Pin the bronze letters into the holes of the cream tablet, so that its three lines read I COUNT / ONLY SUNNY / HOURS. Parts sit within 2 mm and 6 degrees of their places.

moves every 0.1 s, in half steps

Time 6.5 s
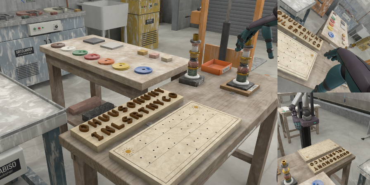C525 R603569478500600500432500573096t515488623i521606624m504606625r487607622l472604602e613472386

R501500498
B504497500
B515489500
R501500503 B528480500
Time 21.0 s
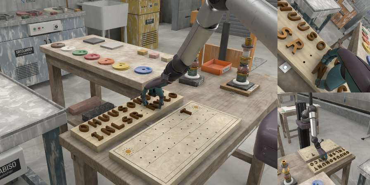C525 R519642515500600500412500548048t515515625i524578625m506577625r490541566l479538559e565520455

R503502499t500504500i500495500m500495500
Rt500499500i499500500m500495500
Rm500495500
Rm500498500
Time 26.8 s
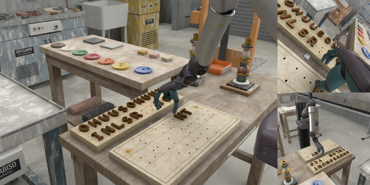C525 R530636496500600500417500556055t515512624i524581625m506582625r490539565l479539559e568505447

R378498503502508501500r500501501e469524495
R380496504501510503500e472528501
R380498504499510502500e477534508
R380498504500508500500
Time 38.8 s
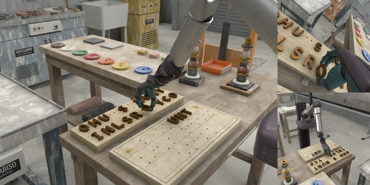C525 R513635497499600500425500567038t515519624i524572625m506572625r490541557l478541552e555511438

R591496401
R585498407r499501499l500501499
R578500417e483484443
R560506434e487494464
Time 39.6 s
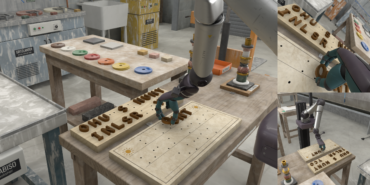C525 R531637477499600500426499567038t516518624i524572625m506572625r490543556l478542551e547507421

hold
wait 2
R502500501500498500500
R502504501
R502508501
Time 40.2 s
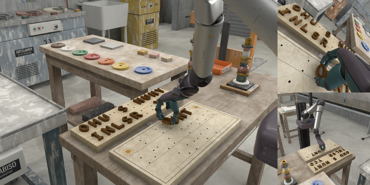C525 R531637477500600500425500566038t516518624i524572625m506572625r490543556l478542551e547508421

R503512499
R503512499
R503512499
R503512499
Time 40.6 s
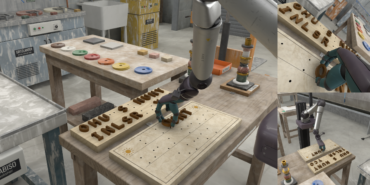C525 R531640477500600500425500566038t516518624i524572625m506572625r490543556l478542551e546510422

R502514501
R502514501t500512498r500501500
hold
R503504499
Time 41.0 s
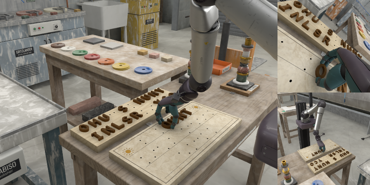C525 R531642477500600500425500566038t516518624i524571625m506571625r490543556l478542551e544512422

R503498499
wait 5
Rt500509499i500496499m500496499
Rt500503500i500499500m500499500
Rt500499500i500501500m500501500
R503494499t500497500i500503500m500503500
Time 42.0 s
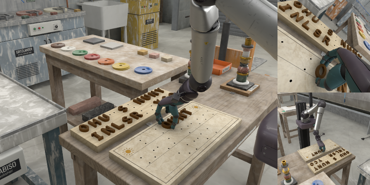C525 R531642477500600500425500566041t515517625i524573625m506573625r490543556l478542551e544512422

R503482499t500495500i500505500m500505500
R502468501t500493500i500508500m500509500r500498504l500498504
R503468504t500497500m500507500l500499503
R504474509r500498507l501498505
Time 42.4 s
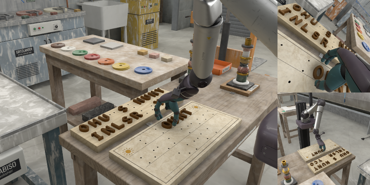C525 R531637477500600500425500566055t515511625i524581625m507581625r490541559l478540554e547509421

R507486529r500500504l501500503
R507490551r500500504l500500503
R509494582l500500502
R510496600r500500502
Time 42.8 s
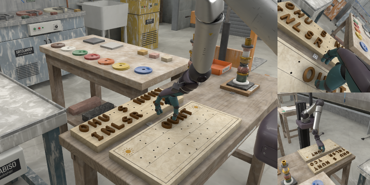C525 R532636487500600500425500566055t515512624i524581625m507582625r490541564l478540558e550508426

R512498613l501500501
R512498618r500499501l501500501e542520583
R514498618r500499501
R514498618l500499501
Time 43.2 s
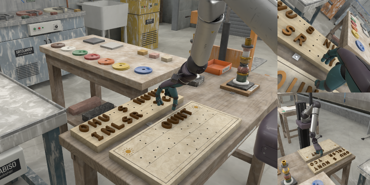C525 R534636507500600500425500566055t515512624i524581625m507582625r490540566l479539559e556511440

R512496618
R512498615
R510498605
R511500590
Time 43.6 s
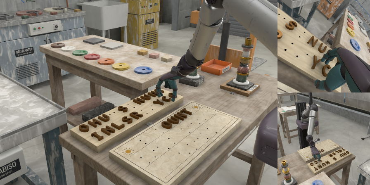C525 R535636526500600500425500566055t515512624i524581625m507582625r490540566l478539559e561518451

R508506566
R506510544
R503508524
R502504510
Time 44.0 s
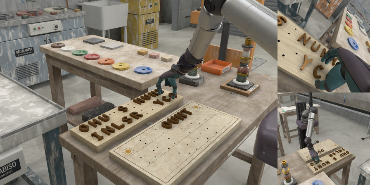C525 R536637534500600500425500566055t515512624i524581625m507582625r490540566l478539559e563524456

hold
hold
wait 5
R501508498
R502518496500502500500
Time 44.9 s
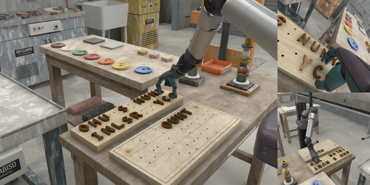C525 R536638534500600500425500566055t515512624i524581625m507582625r490540566l478539559e563524456

R502524496
R501522498t500505500i500495500m500495500
R500514500
Rt500505500i500495500m500495500
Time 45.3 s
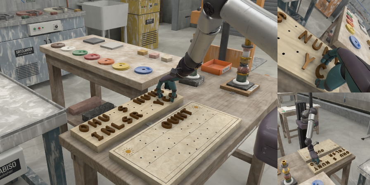C525 R536642534500600500426500567048t515515625i524577625m506578625r490540566l478539559e563526457

R503502499t500504500i500495500m500495500
Ri500495500m500495500
Rt500505500i500495500m500495500
Ri500495500m500495500
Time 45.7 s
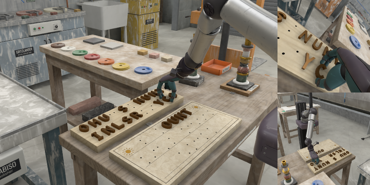C525 R536642534500600500426500567041t516517625i524572625m506573626r490540566l478539559e563527457

Rt499505500i499500500m500499500
R501500498t500505499i499499499m500498499
R501488498t500509498i499497499m500497498r500501498l500501498
R501472498t500513498i500494499m500494498r500500497l501500497e493486487
R502462496t500511498r500500497l501501497
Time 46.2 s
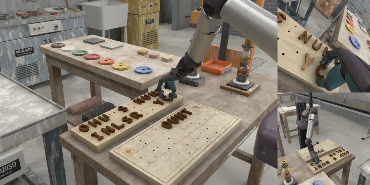C525 R536640534500600500426500567038t515518624i524571625m506572625r490541564l479539558e562526457

R500462487t501511498i499493499m500493499r500500497l501501497
R495472466r500500497
R490482438r500500497l500500498
R483490407t501512498r500500497l500500498
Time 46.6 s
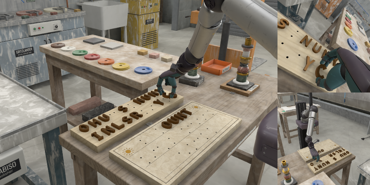C525 R535635530500600500426500567038t515518624i524570625m507571625r490540560l479540555e562520453

R479496382e480448444
R477498368m499495498r500501497l500501498
R476498363
R476500363
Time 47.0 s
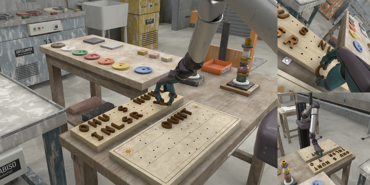C525 R531635509499600500426499567038t515518624i524570625m506571625r490541557l478541552e558511442

R476500363r499501499l500501499
R476500363
R476500365
R479500378r500502499
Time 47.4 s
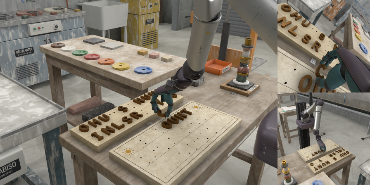C525 R526635485499600500426499567038t515518624i524570625m506571625r490542556l478542551e549507425

R484502394
R489506422
R492510446
R496510473
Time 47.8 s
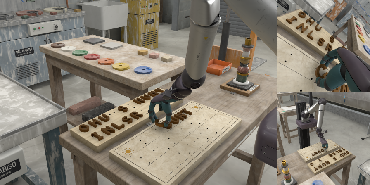C525 R523636470500600500426499567038t515518624i524570625m506571625r490543556l478542551e544507412

hold
hold
hold
hold
R503502499500496500500
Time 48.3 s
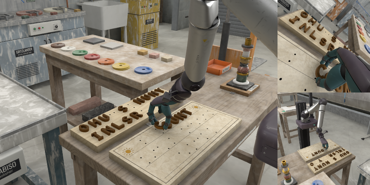C525 R523637468500600500426500567038t515518624i524570625m506571625r490543556l478542551e544508411

R501506498500494500500e502504510
R501510498
R503510499t500512499m501495499
R503512499
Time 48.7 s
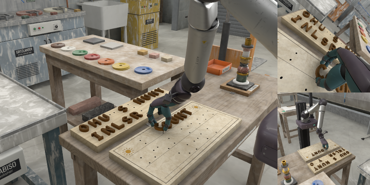C525 R523639468500600500424500565038t515518624i524570625m506571625r490543556l478542551e543509412

R503512499
R503514499
R502512501
R502512501
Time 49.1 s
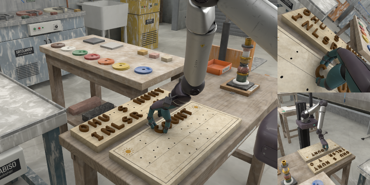C525 R523641468500600500424500565038t515518625i524570625m507572625r490543556l478542551e542512412

R502508501
R503506499
R503498499
hold
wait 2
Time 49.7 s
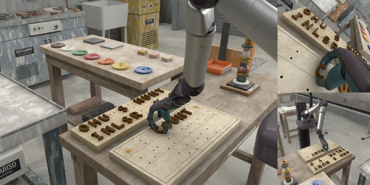C525 R523642468500600500424500565038t515518625i524570625m507572625r490543556l478542551e541512412

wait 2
Rt501510498i500496499
Rt500504500i500498500m500498500
R503496499t500499500i500501500m500501500
R503494499t500497500i500503500m500503500
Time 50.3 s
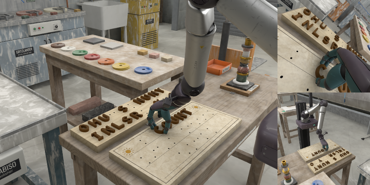C525 R523642468500600500424500565041t515517625i524572626m507573626r490543556l478542551e541512412

R503482499t500495500i500505500m500505500
R502470501t500492500i500510500m500510500r500499502l500500502
R500468500t500496500m500507500r500498506l501498505
R494476499i500505500r500498504l500499503
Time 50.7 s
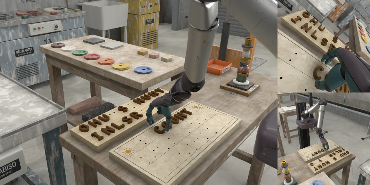C525 R523637468500600500424500565056t515510625i524581626m507582626r490542560l478541554e543509411

R474486493t500501500r500498506l501498505
R449490489r500499505
R422494481
R402496480r500500502l500500502
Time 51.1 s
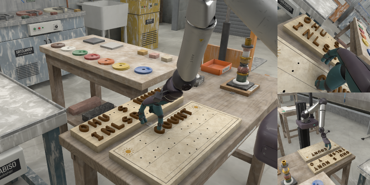C525 R513636466500600500424500565056t515511625i524582626m507582626r490540565l479539558e544508409

R389498475
R386498476500502500500r500500501
R384496475e481522476
R386496476e482524486
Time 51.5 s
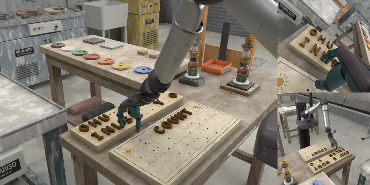C525 R493636462500600500425500566056t515511625i524582626m507582626r490540566l478539559e541510405

R384498475e485524503
R386498476502502501500e488524518
R398498480
R411500480
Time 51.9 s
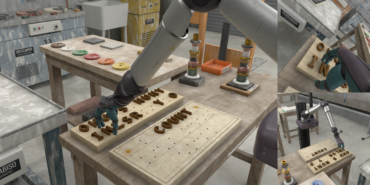C525 R474636458500600500425500566056t515511625i524582626m507582626r490540566l478539559e539514407

R435504486
R456510488499500502500
R478508495
hold
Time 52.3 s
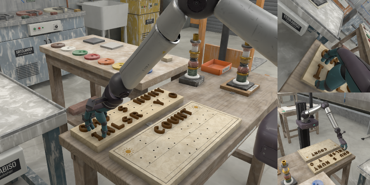C525 R466638456500600500425500566056t515511625i524582626m507582626r490540566l478539559e537518410

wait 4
R504498500
hold
hold
hold
R504508502
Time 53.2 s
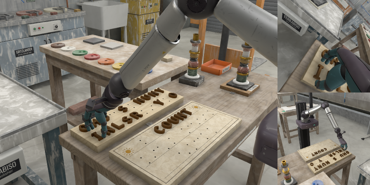C525 R466638456500600500425500566056t515511625i524582626m507582626r490540566l478539559e537518410

R503518504
R503522504500502500500
R502520501t500504500i500495500m500494500
R503512499
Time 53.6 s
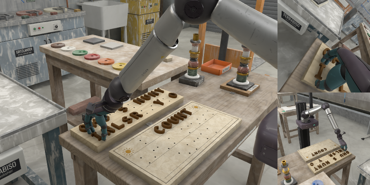C525 R466641457500600500426500567051t515513625i524579626m507579626r490540566l478539559e536521409

R503508499i500495500m500494500
Rt500504500i500495500m500494500
Rt500504500i500494500m500494500
Rt500505500i500494500m500494500
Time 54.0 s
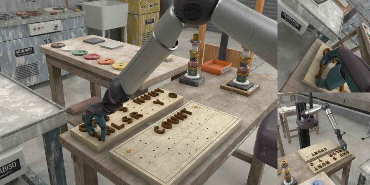C525 R466642457500600500426500567043t515515625i524573626m507573626r490540566l478539559e535522409

Rt500501500i500499500m500499500
Rt501506499i499498499m500497499r500500499
R505500498t501511498i499496499m500495498r500500497l501500498
R505486498t501514498i499494499m499494498
R504472500r500500497l501500497
R505462498t501511498r500500497
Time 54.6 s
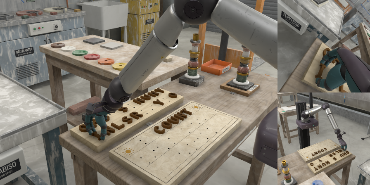C525 R466640457500600500426500567041t515517625i524573626m506573625r490540563l479539557e536520409

R513462498r500500497l501500498
R534472495t500511498r500500497l500500498
R561480492
R593490486m500494498r500501497l500500498
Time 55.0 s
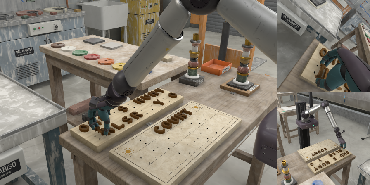C525 R471635456500600500426500567041t515517624i523573626m506572625r490540560l479539554e539515407

R616494482e505476421
R630498481r500501498l500501498e502486411
R631498483
R621498485
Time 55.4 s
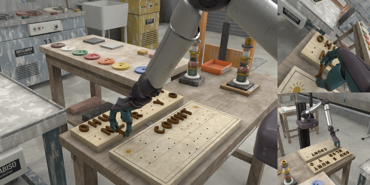C525 R491635453500600500426500567041t515517624i523572626m506572625r490541557l479540552e539512393

R605500486r499501499l500501499
R580506490
R556512493
R531510496r500501499l500501499
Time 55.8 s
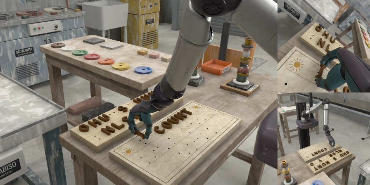C525 R506636451500600500426500567041t515517624i523572626m506572625r490542556l478541551e539513385

hold
hold
hold
hold
R502500501500498500500
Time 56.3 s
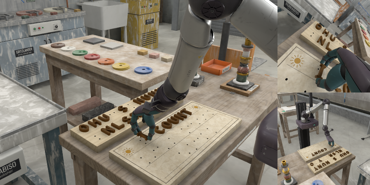C525 R508637451500600500426500567041t515517624i523572626m506572625r490543556l478542551e539514384

R500504500500496500500
R500508500
R502510501
R502512501
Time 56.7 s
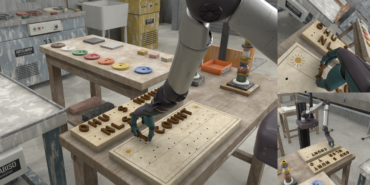C525 R507638451500600500425500566041t515517624i523572626m506572625r490543556l478542551e538515384

R502512501
R502512501
R503512499
R503512499
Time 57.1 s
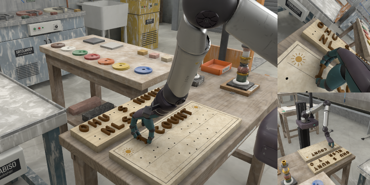C525 R507641451500600500425500566041t515517624i523572626m506572625r490543556l478542551e536518384

R503512499
hold
hold
hold
Rt500507499i500497499m500497499
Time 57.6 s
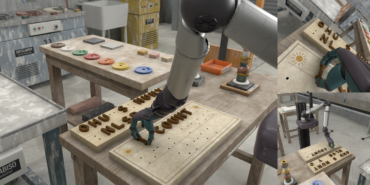C525 R507642451500600500425500566041t515516624i523572625m506572625r490543556l478542551e535520383

Rt500501500i500499500m500499500
Rt500498500i500502500m500502500
R502496501t500496500i500504500m500504500
R502484501t500494500i500510500m500509500r500499502l500499501e510480507
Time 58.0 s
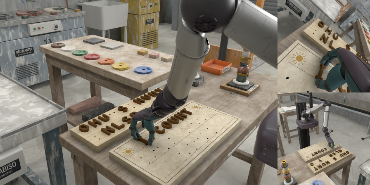C525 R507642451500600500425500566047t514513624i524575625m506575625r490543556l478542551e535520383

R502470501i500510500m500508500r500499504l500498504e516466508
R504466502t501499500i500505500r500498507l501497504e518464509
R504472509t501502500l501499505e513472514
R509482530i500499500r500500503e506484531
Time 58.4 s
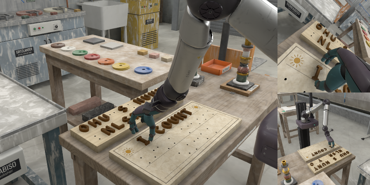C525 R507637452500600500425500566056t515511624i524582625m506582625r490540563l478539556e538514385

R513488557r500500502l500500503e503490554
R521492588r500500502e501498580
R525496611r500500502l500500502e501502600
R530498622r500500502e504508608
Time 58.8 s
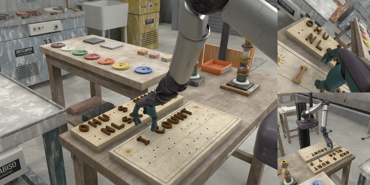C525 R510636467500600500425500566055t515512624i524582625m506582625r490541565l478539559e538513397

R530498627l501500501e509510611
R530498627e514514609
R532498628
R532498628
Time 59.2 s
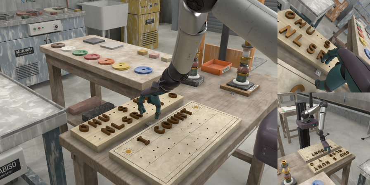C525 R515636489500600500425500566055t515512624i524582625m506582625r490540566l479539559e540515416

R530496627
R530496627
R532498628
R532498628502502501500
